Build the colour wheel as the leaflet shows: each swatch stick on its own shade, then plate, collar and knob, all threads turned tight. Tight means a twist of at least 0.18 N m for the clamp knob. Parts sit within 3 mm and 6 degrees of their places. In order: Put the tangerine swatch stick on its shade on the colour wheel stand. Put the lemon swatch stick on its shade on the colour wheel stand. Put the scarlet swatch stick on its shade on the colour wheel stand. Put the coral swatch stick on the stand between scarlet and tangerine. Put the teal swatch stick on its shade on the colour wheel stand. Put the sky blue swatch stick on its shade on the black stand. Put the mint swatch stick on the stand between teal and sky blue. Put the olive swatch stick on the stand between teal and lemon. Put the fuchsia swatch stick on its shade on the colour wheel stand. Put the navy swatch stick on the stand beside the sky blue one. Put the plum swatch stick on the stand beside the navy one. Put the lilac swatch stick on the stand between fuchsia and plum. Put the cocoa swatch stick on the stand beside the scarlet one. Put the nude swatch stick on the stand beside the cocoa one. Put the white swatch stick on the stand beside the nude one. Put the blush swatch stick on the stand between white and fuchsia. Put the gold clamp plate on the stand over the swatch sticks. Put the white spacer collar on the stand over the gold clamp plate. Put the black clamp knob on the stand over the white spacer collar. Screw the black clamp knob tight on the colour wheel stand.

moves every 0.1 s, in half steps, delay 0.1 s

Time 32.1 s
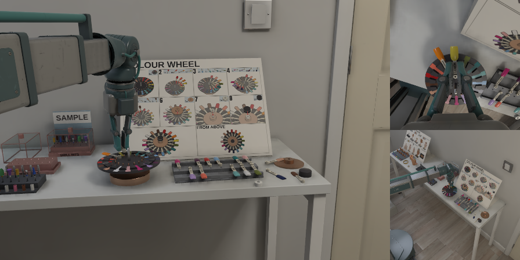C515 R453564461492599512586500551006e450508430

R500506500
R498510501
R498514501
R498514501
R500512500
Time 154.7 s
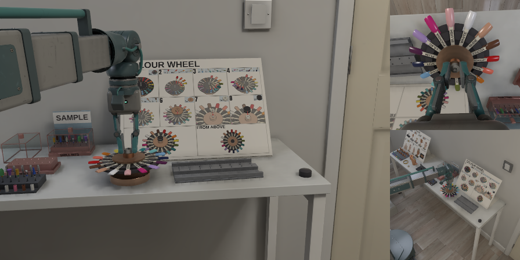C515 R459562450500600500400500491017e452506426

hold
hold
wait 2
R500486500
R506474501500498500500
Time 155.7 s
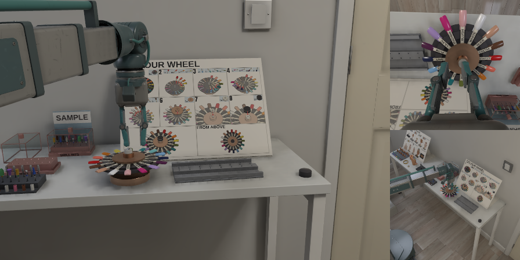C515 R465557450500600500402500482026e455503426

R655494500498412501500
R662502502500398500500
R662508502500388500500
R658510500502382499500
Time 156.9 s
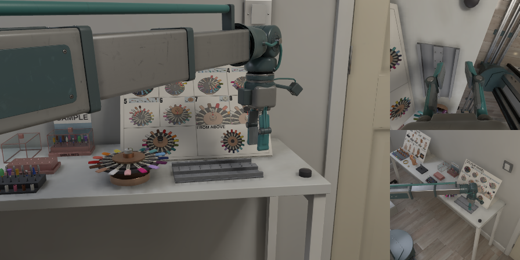C515 R542561450499600500545500411038e526506431

R641538501500420500500
R617544500499440498500
R578546501500462497500
R543542499500480497500
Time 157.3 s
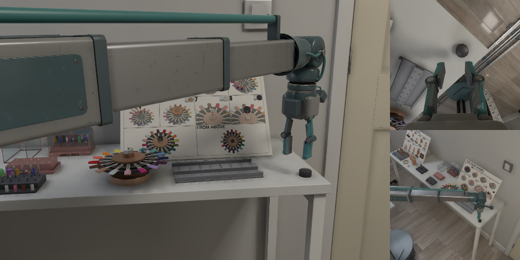C515 R563568450499600500575500434038e545511432

R516528500
R504514499500496500500
hold
hold
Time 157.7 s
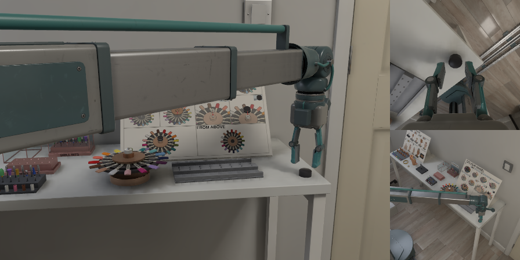C515 R565572450500600500578500437038e547515432

hold
R501514502500504500500
R503526500
R503532500500504500500
R503530500
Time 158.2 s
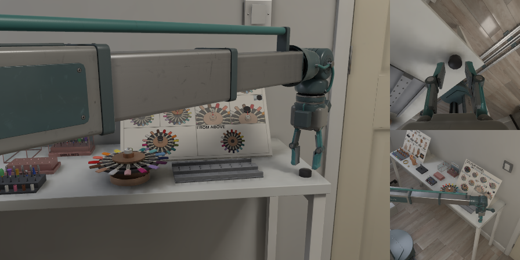C515 R565574450500600500577500436038e548517432

R500520500
R500514500
hold
hold
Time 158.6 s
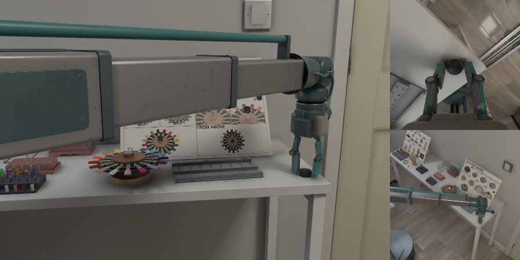C515 R565577450500600500577500436038e548520432

R500500500500500500480
R500500500
hold
hold
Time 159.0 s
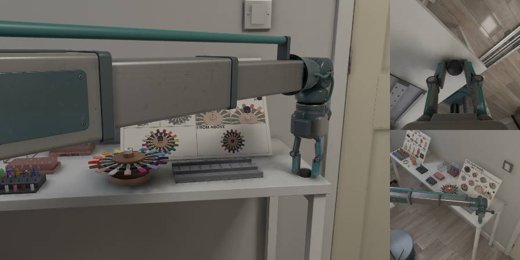C515 R565578450500600500577500436031e548520432

hold
hold
R500488500
R496476501500496500500
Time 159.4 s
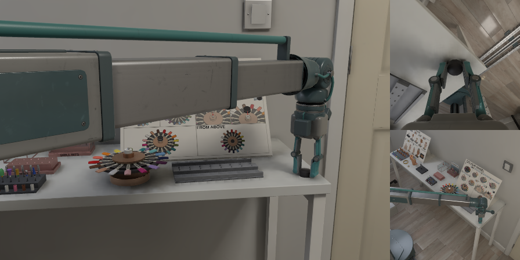C515 R565578450500600500577500436029e548520432

R474458500500484500500
R446448500500466500500
R411444498500440500500
R383446500500416500500
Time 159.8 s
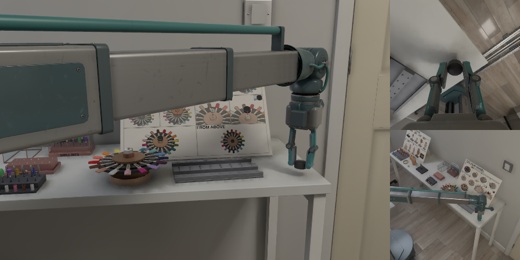C515 R560571450500600500583500445029e545515432

R369454498500396500500
R367460498500384500500
R371466497500378500500
R377472498500374500500
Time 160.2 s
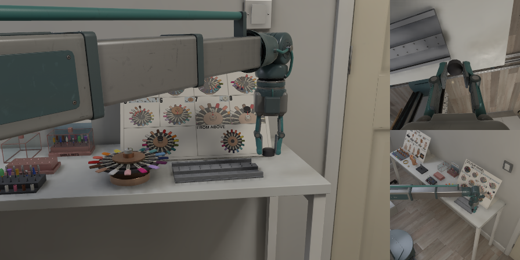C515 R537563450500600500600500508029e521507430

R383474500500372500500
R386476500500374500500
R392478500498378501500
R398480498498382501500
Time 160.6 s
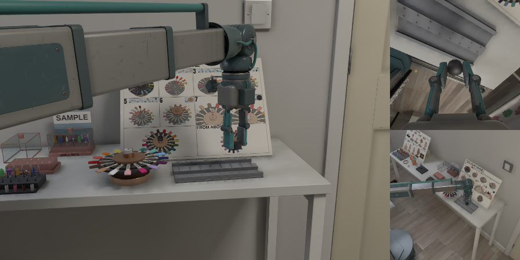C515 R520559450501600500576499565029e508504429

R398480498498382501500
R395480498501378502500
R388480499501376502500
R382480498501374502500
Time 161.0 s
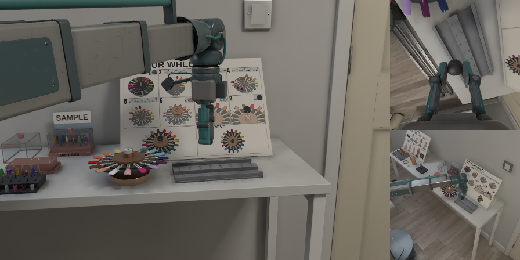C515 R501555450500600500510500600029e488501428

R377482498500374500500
R371484497500374500500
R364486498498378501500
R359490499498386501500
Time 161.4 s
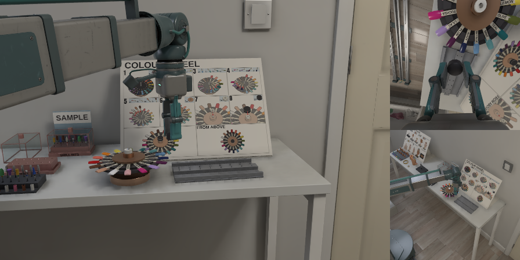C515 R480553450500600500443500582029e470498427

R371500500500406500500
R388512499500428500500
R425522500501456502500
R459528500500476503500
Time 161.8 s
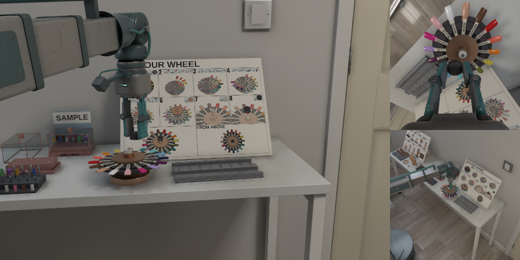C515 R461554450501600500412501548029e453499426

R484522500
hold
R497506500500498500500
hold
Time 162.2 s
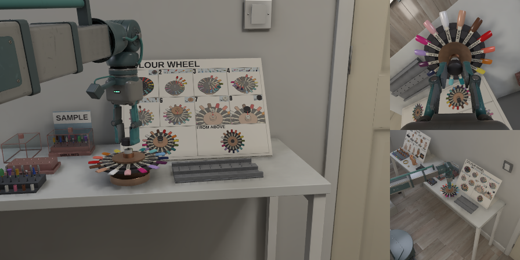C515 R459556450500600500410500544029e452502426

hold
hold
R503504500
R501508502
R501512502
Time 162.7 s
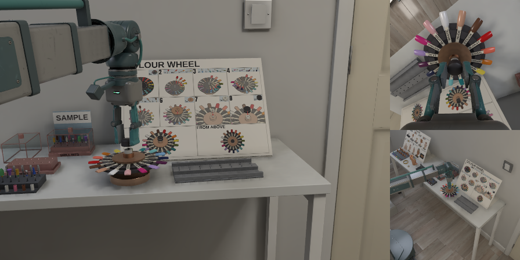C515 R459557450500600500410500544029e452502426

R500512500
R500508500
hold
hold
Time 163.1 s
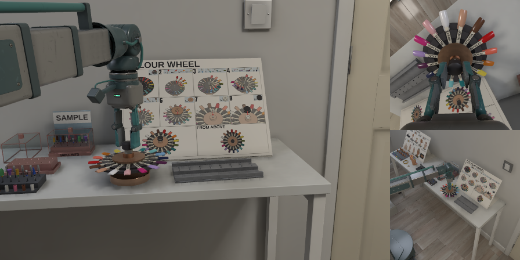C515 R459559450500600500410500544029e452503426

R500502500500526500500
R500504500500556500500
R498504501500594500500
R498504501500620500500
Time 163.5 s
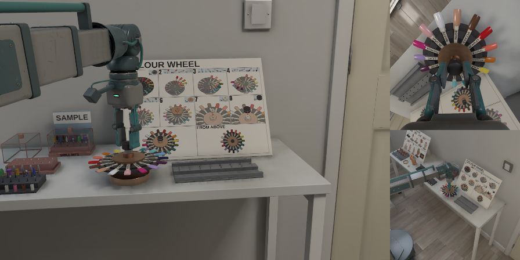C515 R459559450500600500424500565029e452503426

R497504500500638500500
R497504500500648500500
R497504500500650500500
R498504501500652500500
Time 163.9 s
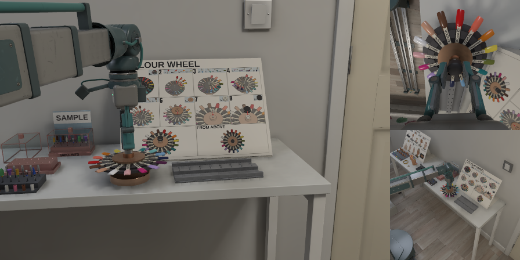C515 R459559450500600500493500600029e452503426

R498504501500652500500
R498504501500652500500
R498504501500652500500
R498504501500652500500
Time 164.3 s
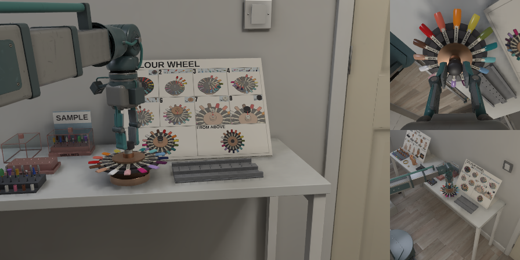C515 R459559450500600500570500572029e452504426

R498504501500652500500
R498504501500650500500
R498504501500650500500
R500504500500652500500
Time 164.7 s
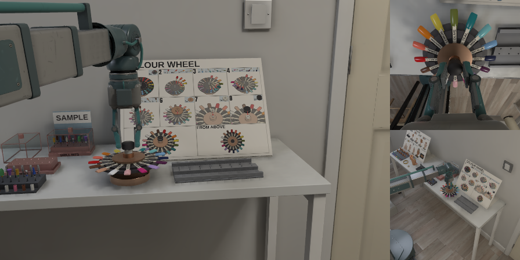C515 R459559450500600500600500496029e452504426

R500504500500652500500
R500504500500652500500
R499504498500652500500
R499504498500652500500
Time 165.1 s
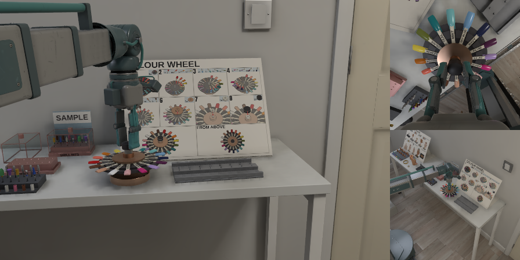C515 R459559450500600500563500422029e452504426

R499504498500652500500
R499504498500652500500
R499504498500652500500
R499504498500650500500
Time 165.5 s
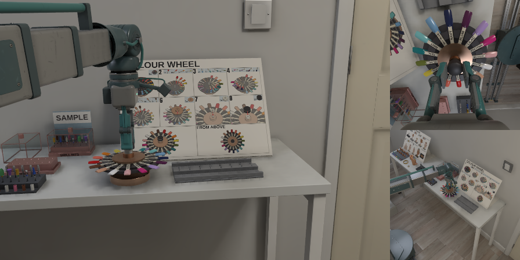C515 R459559450500600500483500401029e452504426

R497504500500650500500
R497504500500652500500
R497504500500652500500
R497504500500648500500
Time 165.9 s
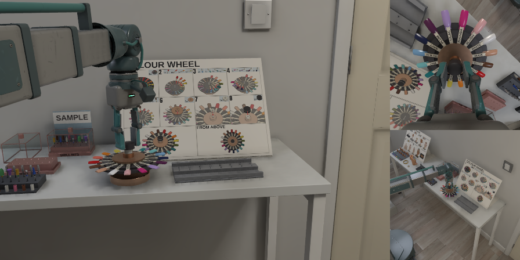C515 R459559450500600500421500439029e452504426

R497504500500630500500
R497504500500606500500
R497504500500568500500
R497502500500536500500
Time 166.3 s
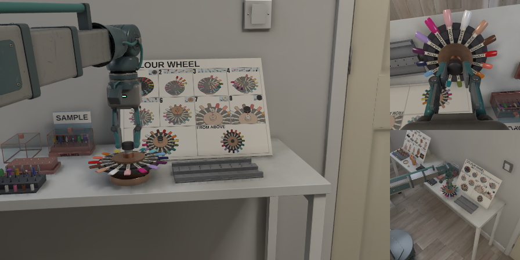C515 R459559450500600500400500504029e452504426

hold
hold
hold
hold
